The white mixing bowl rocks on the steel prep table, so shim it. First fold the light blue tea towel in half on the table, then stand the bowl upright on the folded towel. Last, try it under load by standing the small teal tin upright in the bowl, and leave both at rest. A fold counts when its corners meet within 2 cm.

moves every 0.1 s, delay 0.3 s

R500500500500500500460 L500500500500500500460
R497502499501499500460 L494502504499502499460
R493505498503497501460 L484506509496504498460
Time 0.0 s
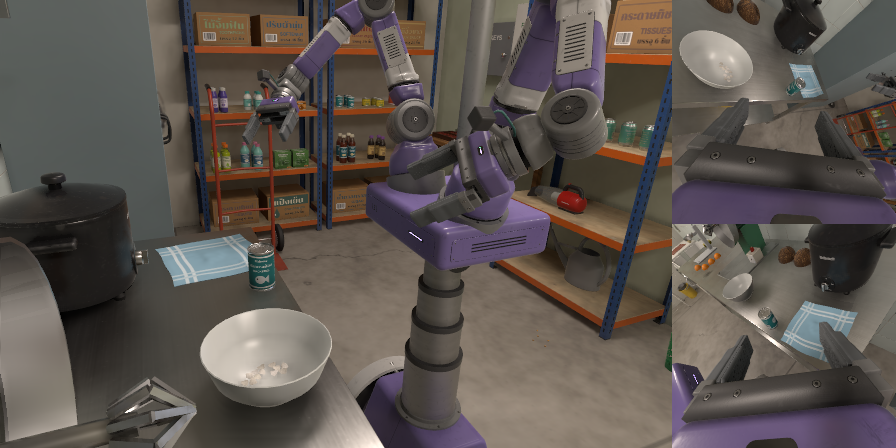C521 R456552532476552418408516537094e526473588 L529551418420551530505456590094e592471454

R490510497506494502500 L475512518494507497460
R487516496508492502500 L469516527492510496460
R487521497509490503460 L467519532491511495465
R488524498510490503460 L467520535490511494500
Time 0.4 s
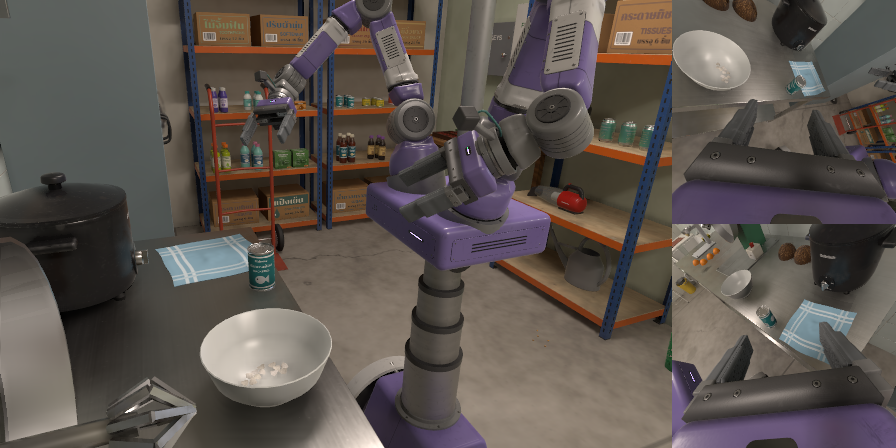C521 R453555531479556420406512533080e522474587 L523554422423555532510461591057e591471453

R489526499511490503468 L468521536490512494500
R490526499510490503500 L469521536490512495500
R491526499510490503500 L469521535490511495500
R491526500510490503500 L470521536490511495500
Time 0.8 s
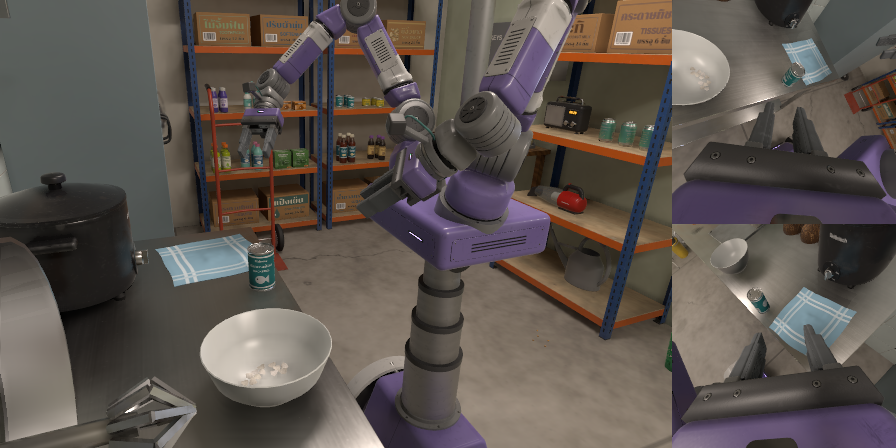C521 R448565530488567426402504519042e511478583 L508563437434566536524473593022e588472451

R492526500510490503500 L470522536490512495500
R492527501511490503500 L470522535490512495500
R492527501511490503500 L470523535490511495500
R493527501510490503500 L471523535490511495500
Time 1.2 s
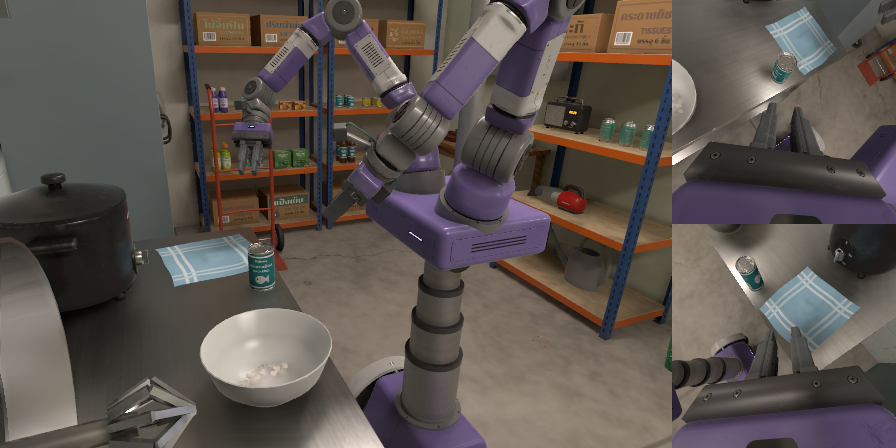C521 R444577530496577436400498504022e502482579 L495573453447576536539485591022e578475444

R494527501510490503500 L471523536490511494500
R494527501510490503500 L472524535490511494500
R494527502510490503500 L472526535490512495500
R495527502511489503500 L472526534491512495500
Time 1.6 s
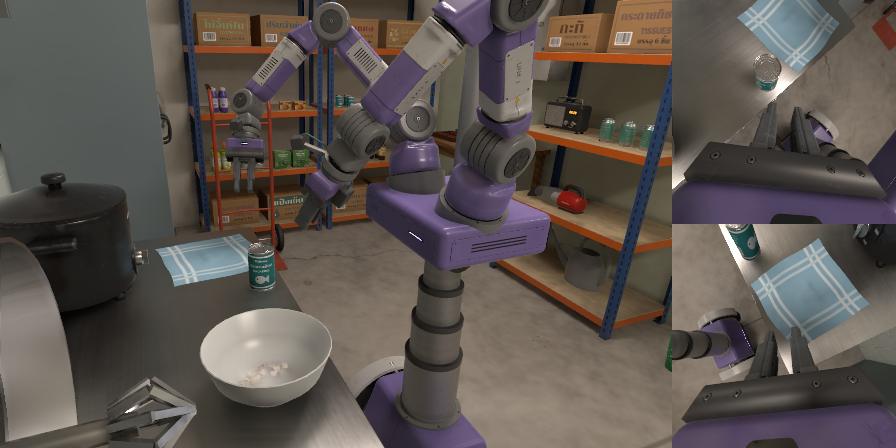C521 R441589530502586449401494487022e494488572 L482583469459586532553494584022e557479444

R495527502511489504500 L473527534490512495500
R496527502510490504500 L474529533490512495500
R497526502510491503500 L476532531490511495500
R497525502509491502500 L478534527491511495500
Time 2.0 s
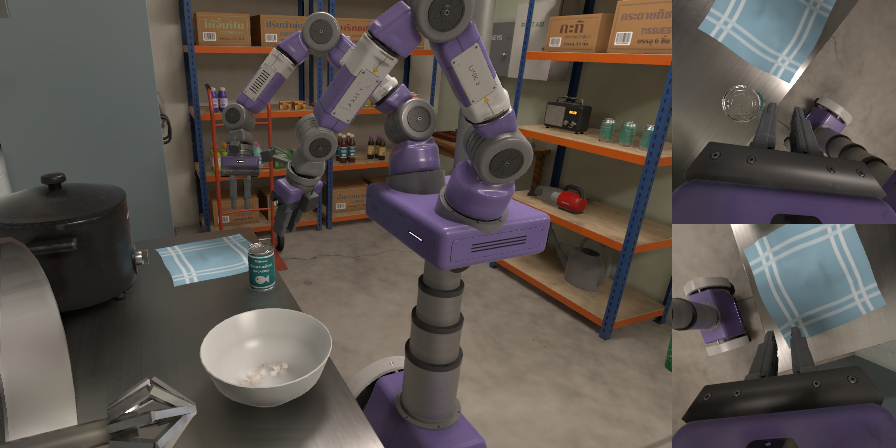C521 R439601531504593464405493470022e488494565 L469595484472593525568501573022e534484460

R498520501507492502500 L484531520492509496500
R499514501506494502500 L490526512494507497500
R501508501 L496516506496504499500
R501503500501499501500 L499506502499502500500
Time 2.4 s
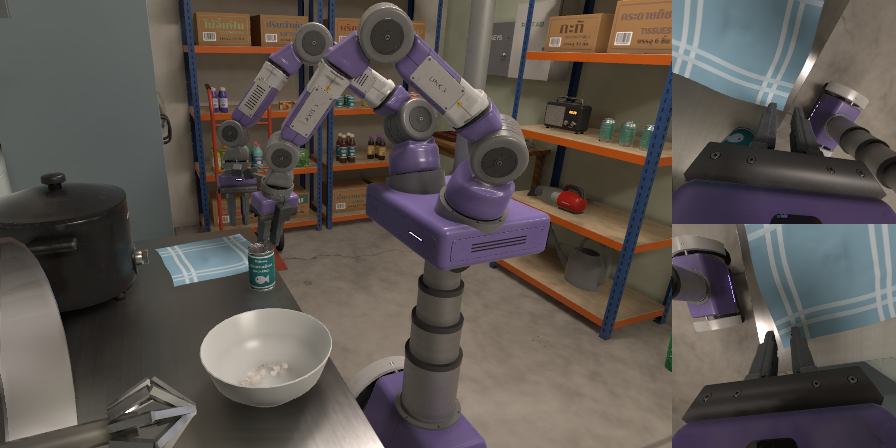C521 R438611532505597476409494458022e485498559 L461608495482597517578504562022e521493474

hold
hold
R500500500
R500502501500501500500 L500501500
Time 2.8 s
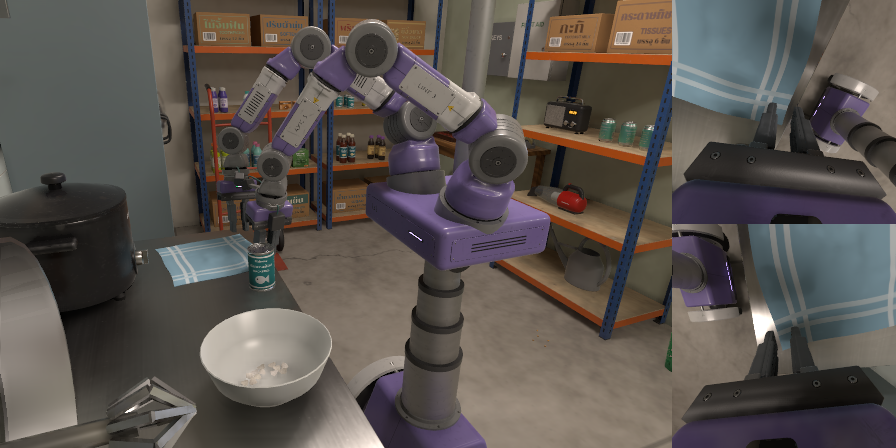C521 R437614532504598480411494454022e483500556 L459614497485598513582505557022e516499480

R500504501 L499504500500501500500
R501505502500502499500 L498505500500502500500
R501505502500502500500 L497505500500502500500
R500505502500502500500 L498505501500502500500
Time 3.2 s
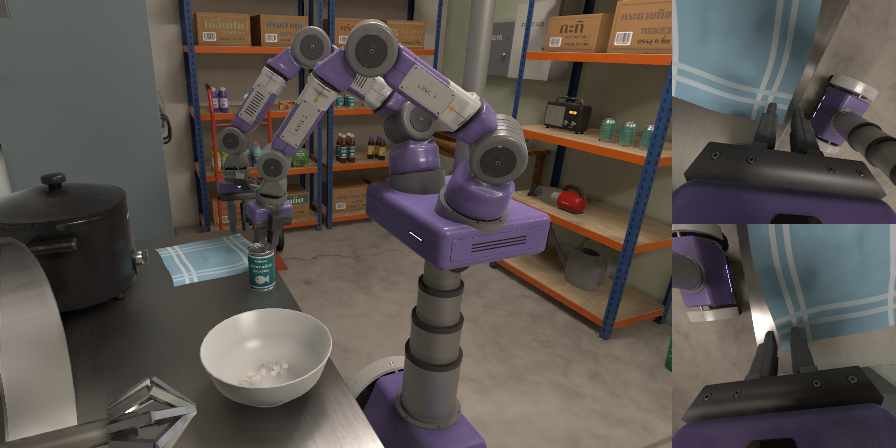C521 R438614532504598480411494455022e483500556 L459614497485598513582505557022e515500480

R500505500 L500506501
R500506500 L500506500
R500506500 L500506499
R500506500 L499505499e498504496
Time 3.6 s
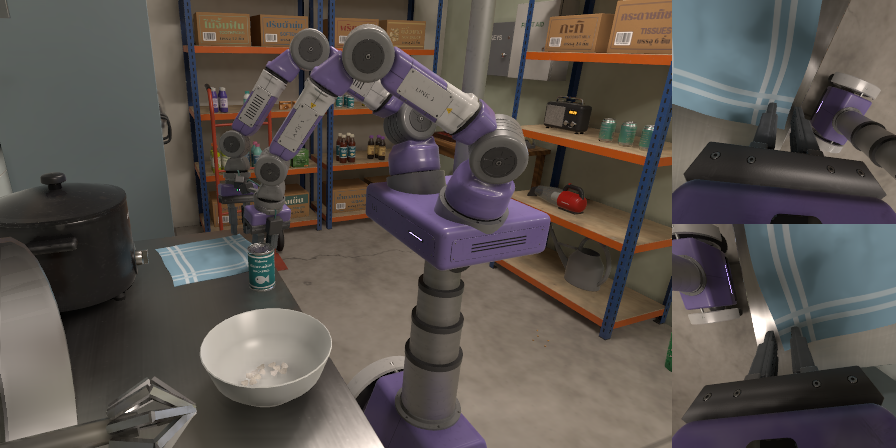C521 R438617533504598480410495457022e482502556 L458617497485598514584505555022e514502480

R500506500 L500505500
R500500500 L500500500
hold
hold
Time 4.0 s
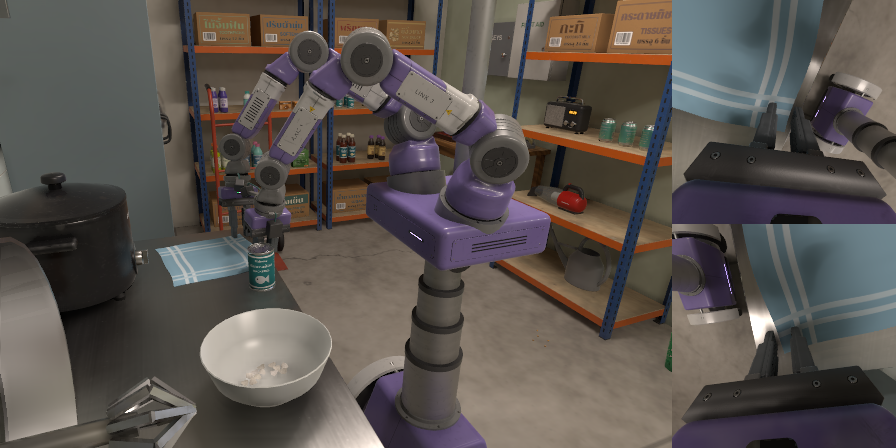C521 R438618533504598480410495457022e482503556 L458618497485598514583505555022e513503479

hold
hold
hold
R500502500500500500478 L499502500500500500478
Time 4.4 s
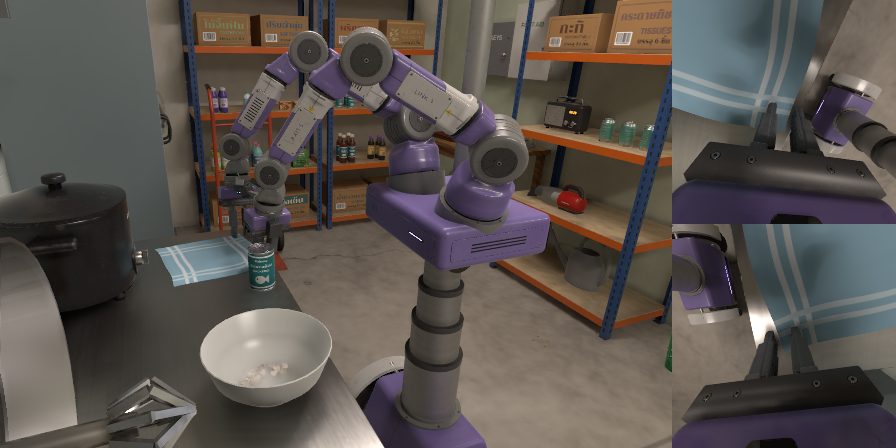C521 R438618533504598480410495457022e482503556 L458618497485598514583505555022e513503479

R500503500 L500503500
hold
hold
hold
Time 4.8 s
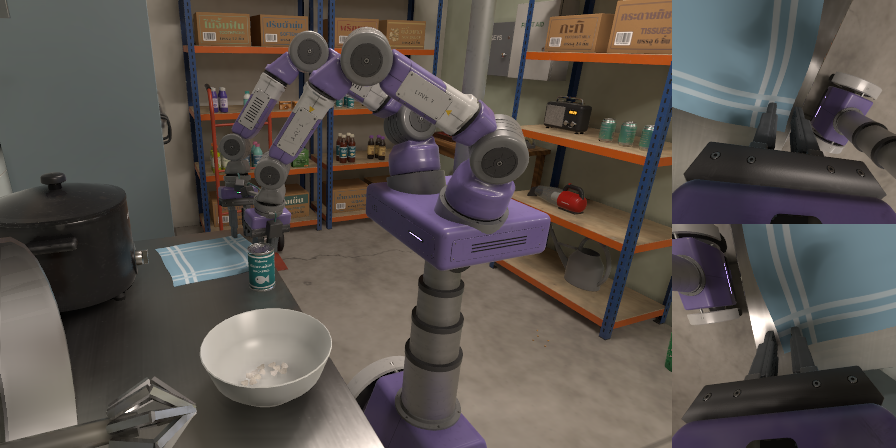C521 R438618533504598480410495457014e482503556 L458618497485598514583505555022e513503479

hold
hold
hold
hold
hold
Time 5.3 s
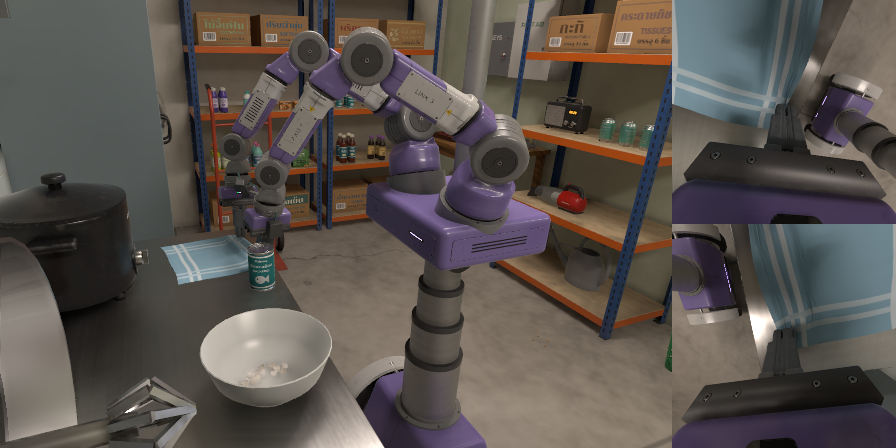C521 R438618533504598480410495457001e482503556 L458618497485598514583506555002e513503479

R500498500
R500492500
R499488500
R500489500
R500493500
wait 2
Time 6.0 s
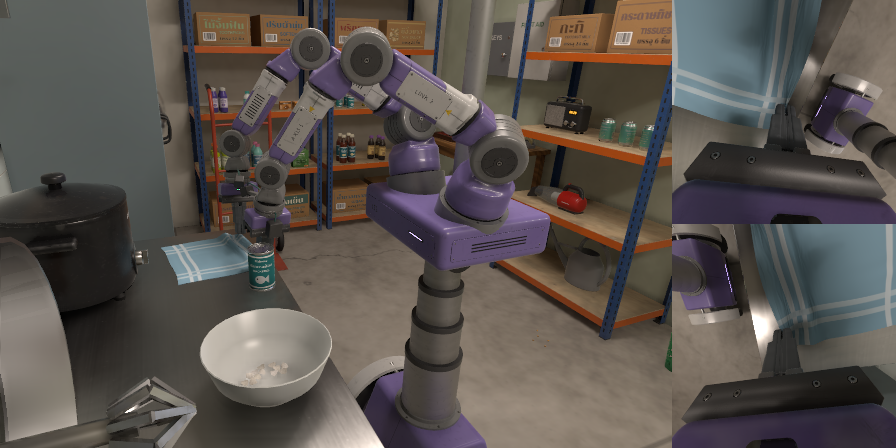C521 R438615533504598480410495457001e483501556 L458618497485598514583505555002e513503479

hold
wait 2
R500489500500500501500 L501492500500500500500
R500476501 L502479501499500501500
R501466501499500502500 L502466501498500502500
